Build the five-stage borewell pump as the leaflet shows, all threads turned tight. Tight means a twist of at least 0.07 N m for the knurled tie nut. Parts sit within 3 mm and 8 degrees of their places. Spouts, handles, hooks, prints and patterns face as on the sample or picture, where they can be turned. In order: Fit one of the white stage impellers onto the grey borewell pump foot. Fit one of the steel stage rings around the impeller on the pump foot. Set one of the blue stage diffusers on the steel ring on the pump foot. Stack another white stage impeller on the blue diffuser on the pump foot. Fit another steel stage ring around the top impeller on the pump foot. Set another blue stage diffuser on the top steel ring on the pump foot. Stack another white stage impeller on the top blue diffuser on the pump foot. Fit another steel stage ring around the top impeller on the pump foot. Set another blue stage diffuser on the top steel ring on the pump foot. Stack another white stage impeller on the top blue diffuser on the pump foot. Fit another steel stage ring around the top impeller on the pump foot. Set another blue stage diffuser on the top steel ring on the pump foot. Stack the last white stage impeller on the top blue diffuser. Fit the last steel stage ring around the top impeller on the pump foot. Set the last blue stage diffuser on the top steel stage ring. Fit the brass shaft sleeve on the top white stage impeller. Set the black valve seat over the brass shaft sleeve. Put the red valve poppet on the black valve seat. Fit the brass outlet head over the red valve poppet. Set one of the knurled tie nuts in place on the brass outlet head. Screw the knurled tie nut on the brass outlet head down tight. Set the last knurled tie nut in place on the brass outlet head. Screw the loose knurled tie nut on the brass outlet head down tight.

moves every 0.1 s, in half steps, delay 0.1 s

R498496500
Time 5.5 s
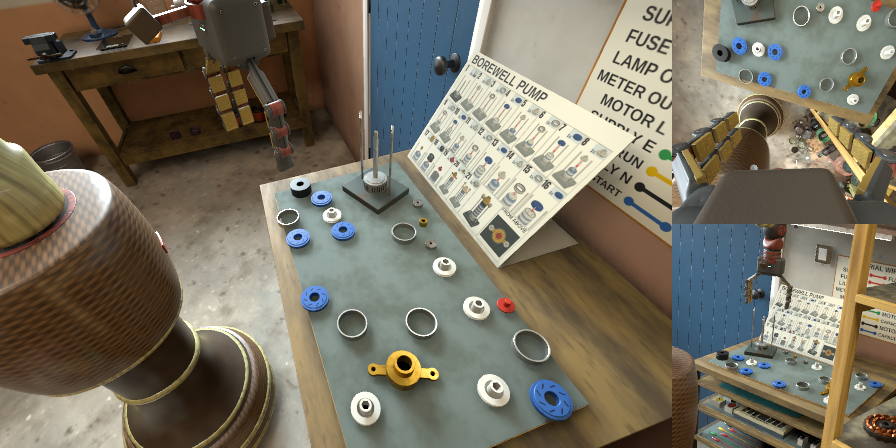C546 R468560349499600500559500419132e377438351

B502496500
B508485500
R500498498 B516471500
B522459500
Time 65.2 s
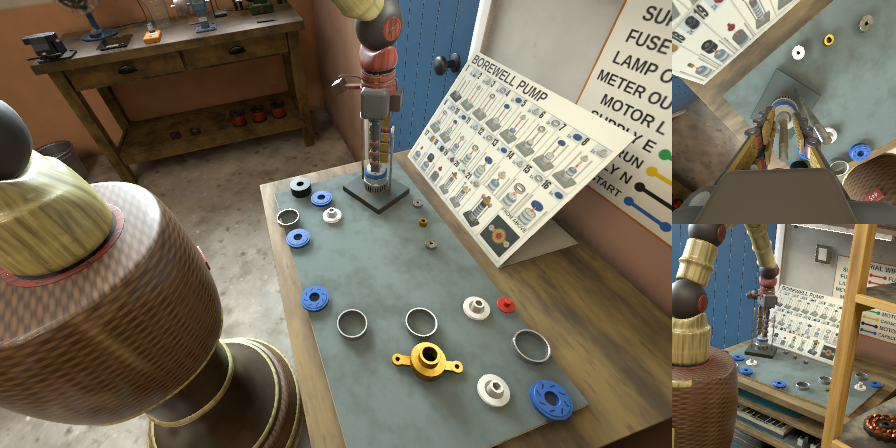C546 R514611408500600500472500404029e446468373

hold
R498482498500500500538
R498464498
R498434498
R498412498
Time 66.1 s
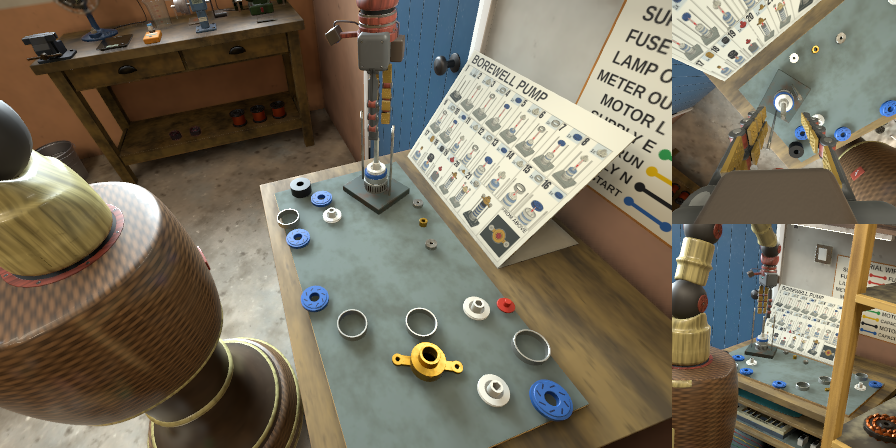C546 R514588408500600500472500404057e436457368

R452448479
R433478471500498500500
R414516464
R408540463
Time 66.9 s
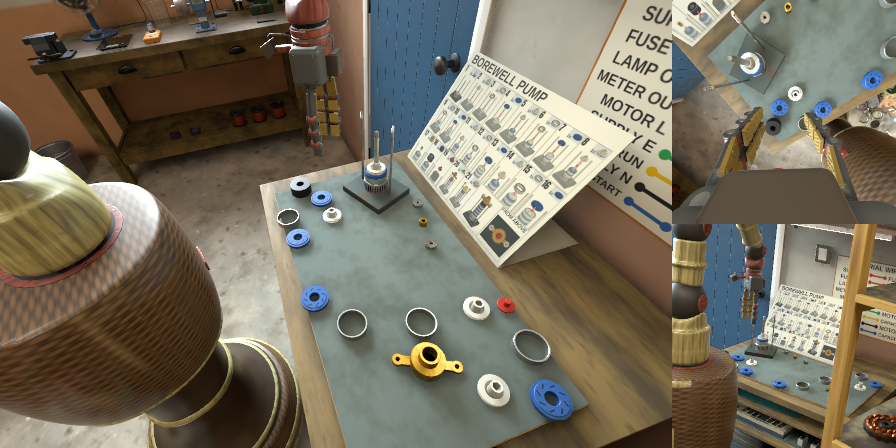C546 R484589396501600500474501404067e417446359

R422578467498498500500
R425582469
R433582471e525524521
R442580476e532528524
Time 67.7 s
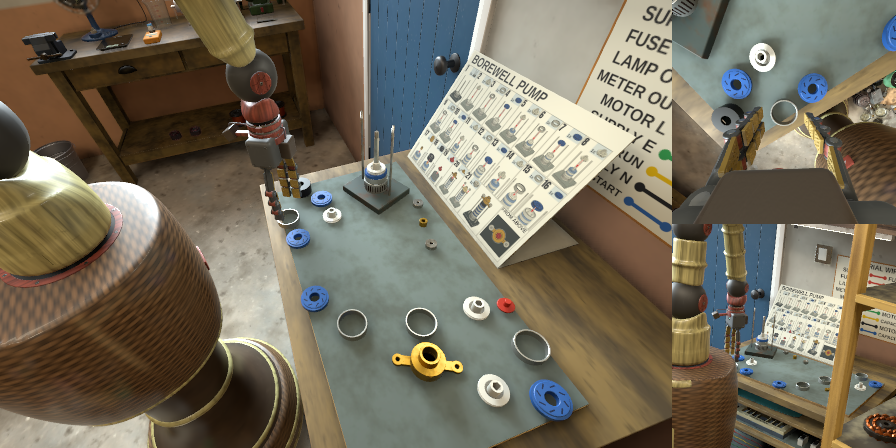C546 R460621386500600499475499403067e423455364

R500510498
hold
R497498496
hold
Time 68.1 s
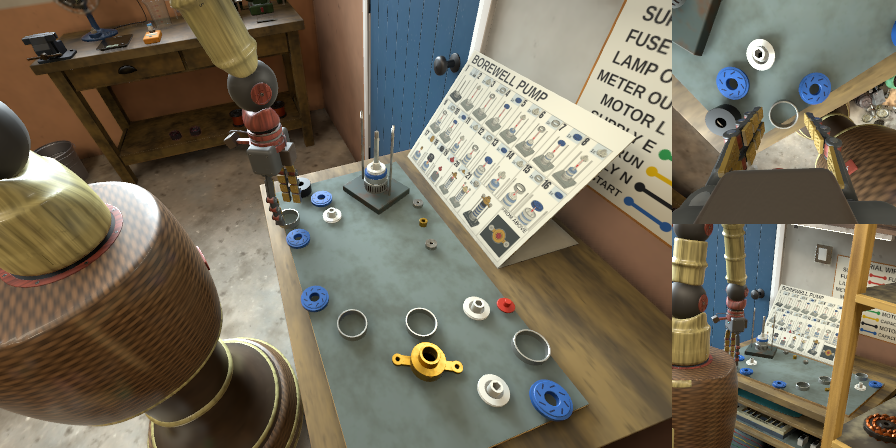C546 R460624386500600500475500403067e426457366

R500500498
R502510500
R502522500
R500526498
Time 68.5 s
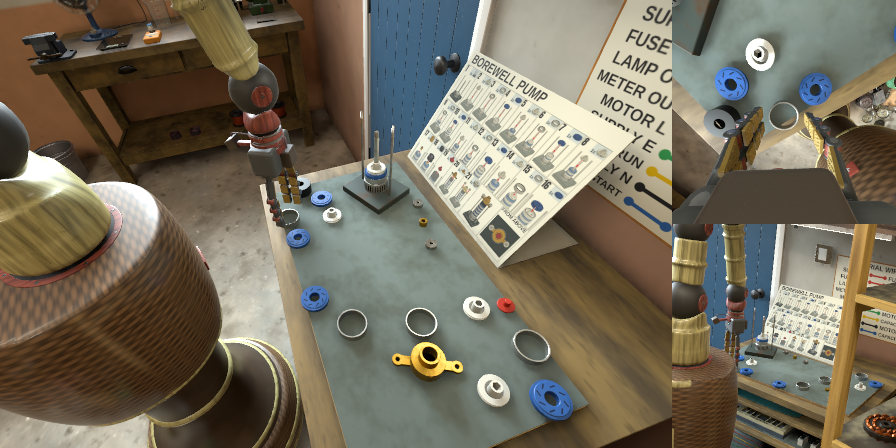C546 R460626386500600500475500403066e427458366

R500522498
R500512498
hold
hold
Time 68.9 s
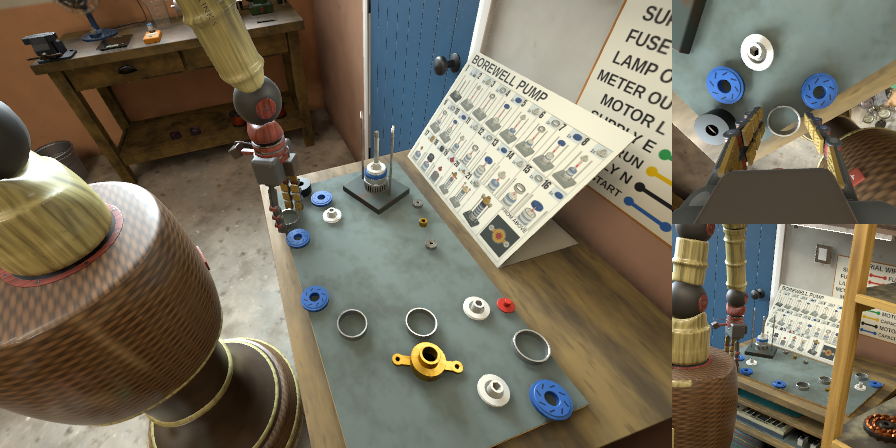C546 R460630386500600500475500403067e430462368

hold
R500496498500500500482
hold
hold
hold
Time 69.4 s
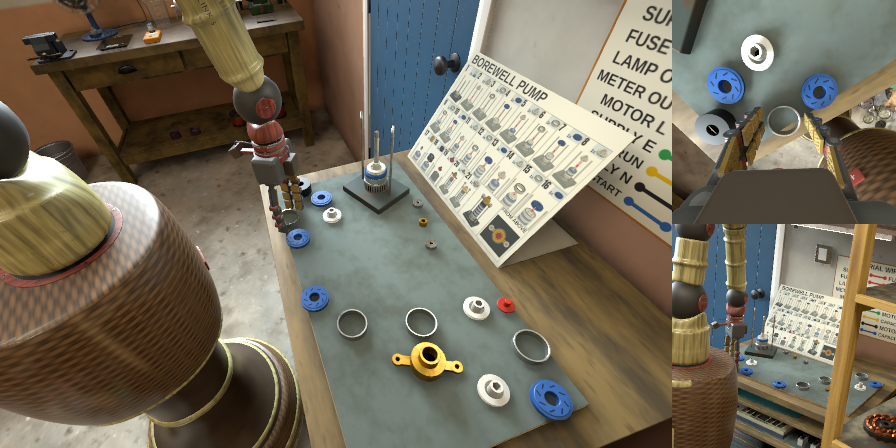C546 R460630386500600500475500403066e430461368

hold
hold
hold
hold
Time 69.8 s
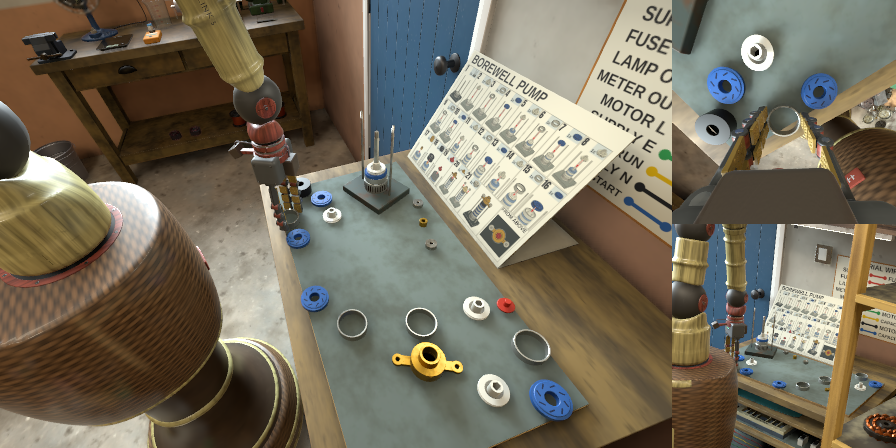C546 R460630386500600500475500403052e430461368

R498496498
R498486498
R500470498
R508446501
R515426504
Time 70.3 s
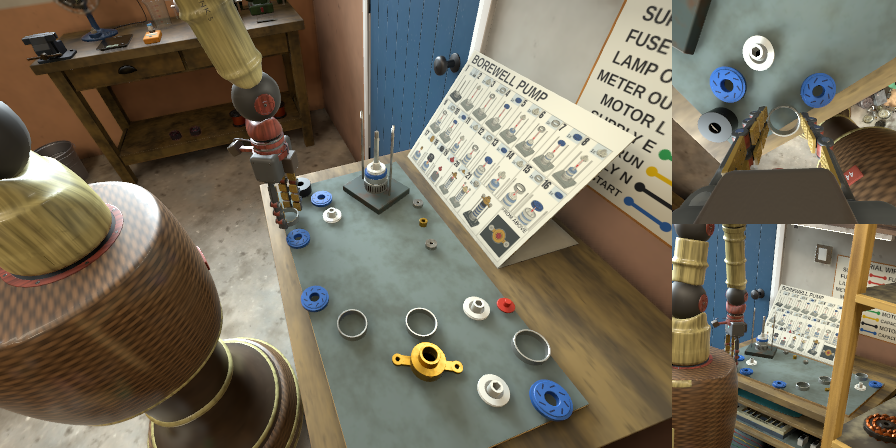C546 R460627386500600500475500403052e428460367

R530412510
R545408516
R558408522
R564414525
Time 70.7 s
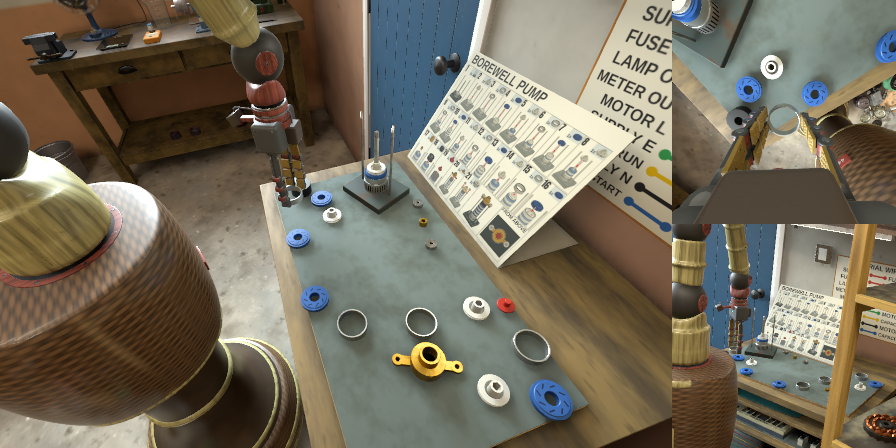C546 R465613388500600500476500403052e420451361

R569418526
R571422526
R573424528
R575430527
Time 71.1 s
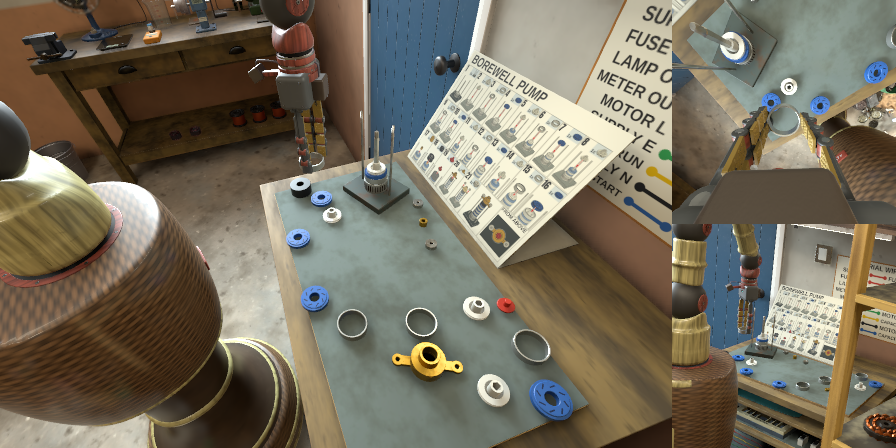C546 R481594395500600500475500403052e418447360

R579434531
R582440533
R581450531
R577462529
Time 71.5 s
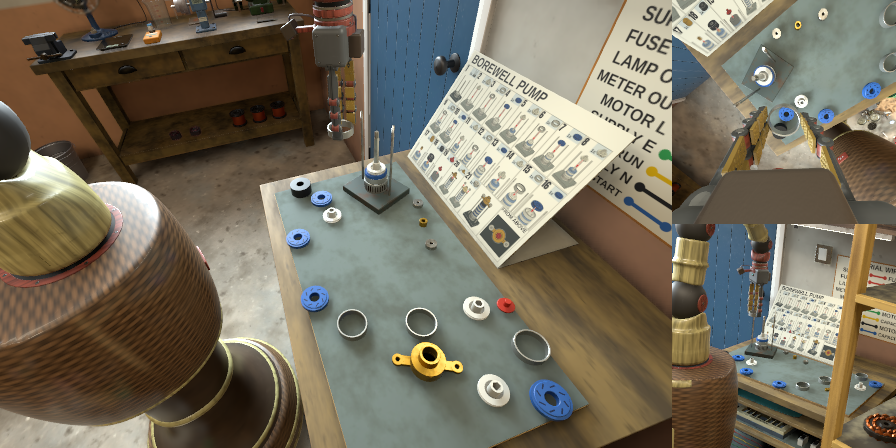C546 R495582401500600500475500403052e423448361

R566482525
R552500521
R530524512
R515534504
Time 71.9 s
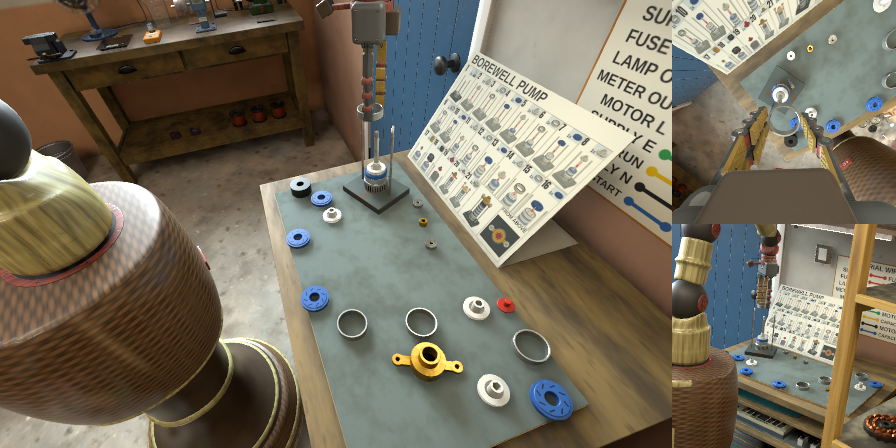C546 R512577407499600499475499403052e432452365

R502534498
R498522498
R498510498
hold
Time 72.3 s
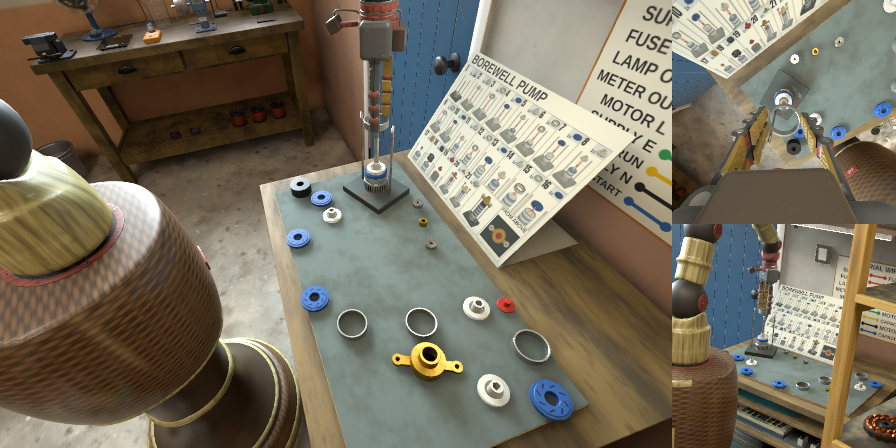C546 R514584408500600500475500403052e436455367

hold
hold
R498508498
R498526498
R500552498
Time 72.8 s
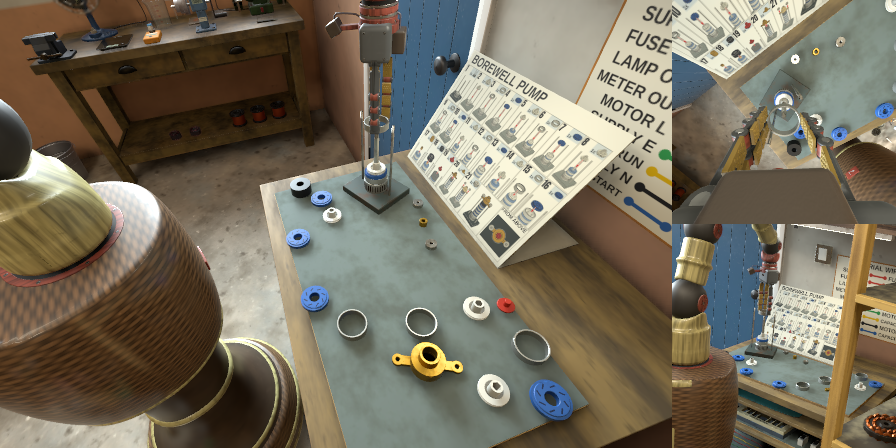C546 R514585408500600500475500403052e436456367

R500572498
R497584496
R500578498
R500562498
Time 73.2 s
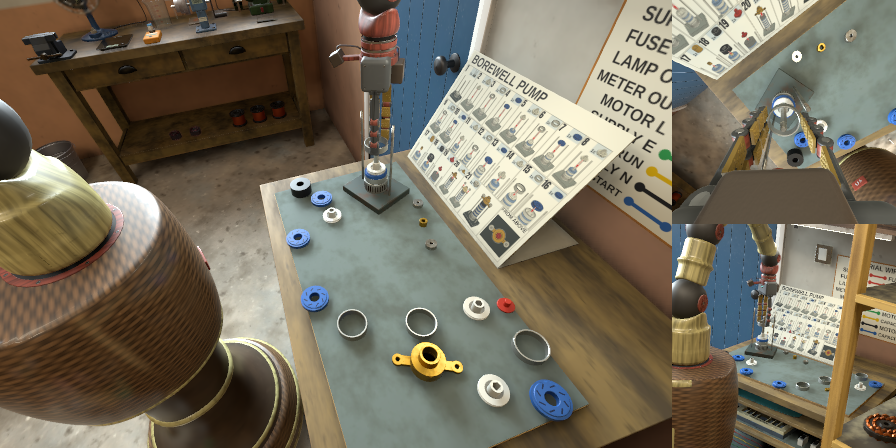C546 R514600408500600500475499403052e442462370

R498548498
R498532498
R498522498
hold
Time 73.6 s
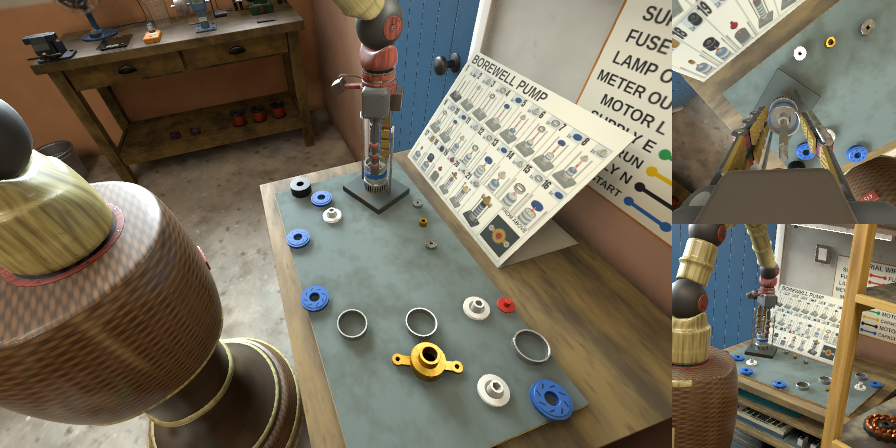C546 R514611408500600500475500403052e447468373

hold
hold
R498496498
R498498498500500500513
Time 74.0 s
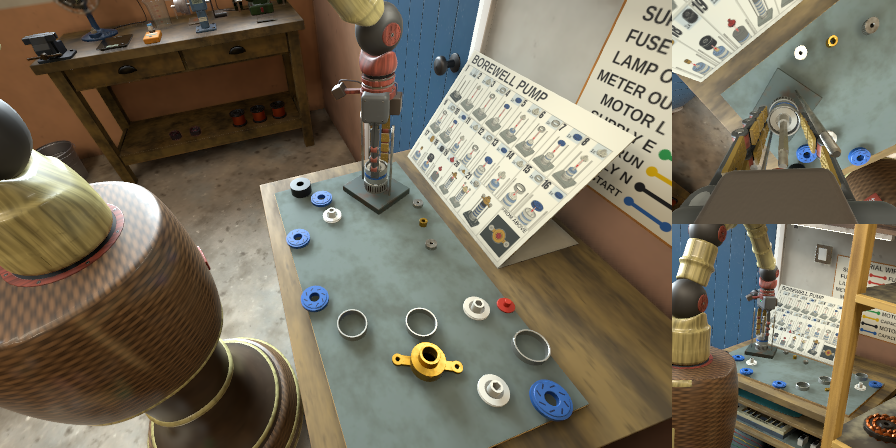C546 R514613408500600500475500403052e447469373

hold
hold
hold
hold
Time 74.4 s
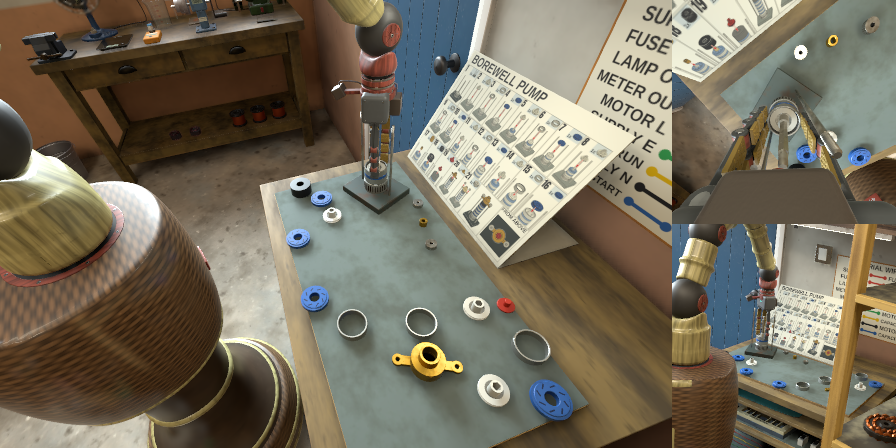C546 R514613408500600500475500403052e447469373

hold
hold
hold
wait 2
R498482498
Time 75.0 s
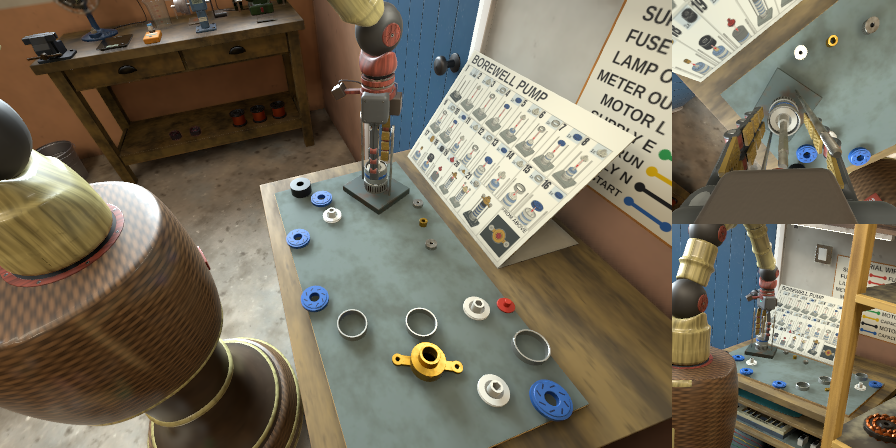C546 R514613408500600500475500403065e447469373

R498466498500500500503
R500438498500500500503
R498418498500500500503
R498396498
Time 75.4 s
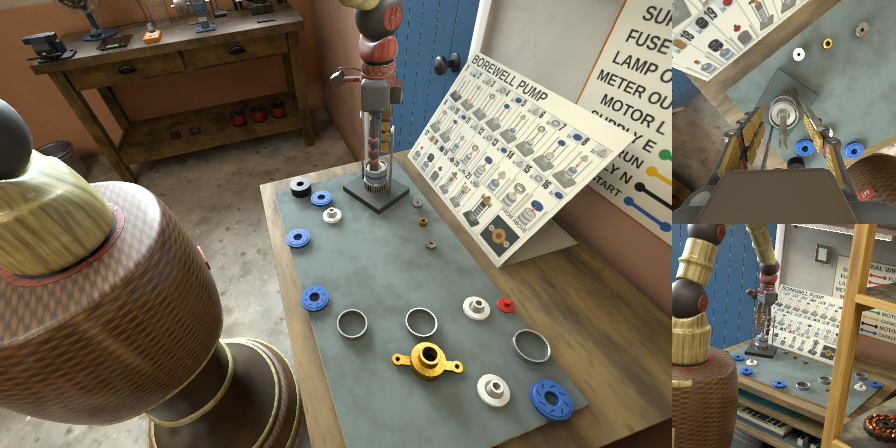C546 R514605408500600500475500403067e445466372

R496390499
R498396498
R495410497
R484434486
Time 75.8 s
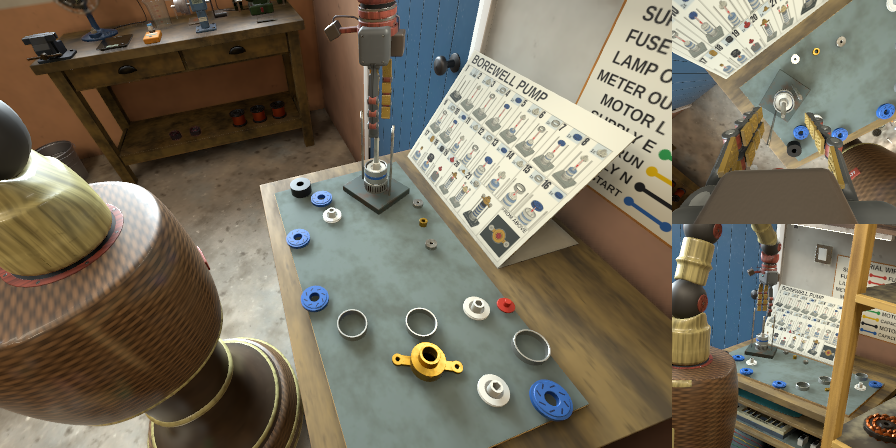C546 R514583408501600500475500403068e436456367

R470458474500498500500
R449488457500496500500
R433514445500494502500
R425538440500494502500
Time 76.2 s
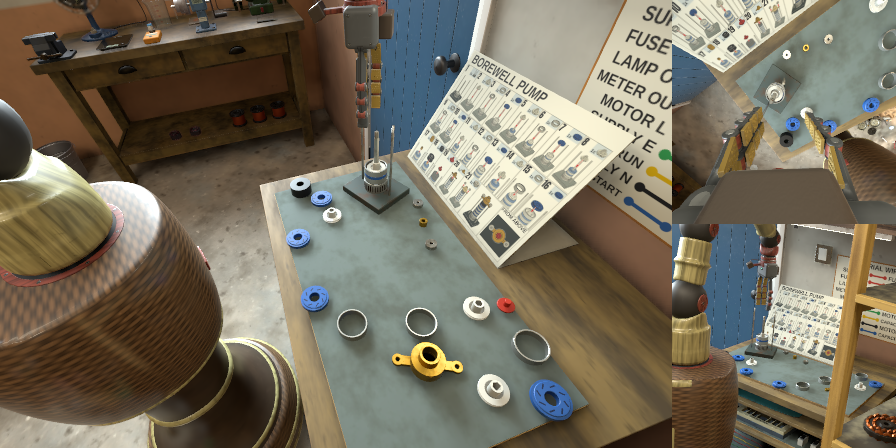C546 R506577402501600500477500403068e428450362

R424554438500494500500
R429562440498494500500
R431564441498494500500
R431568445500494500500
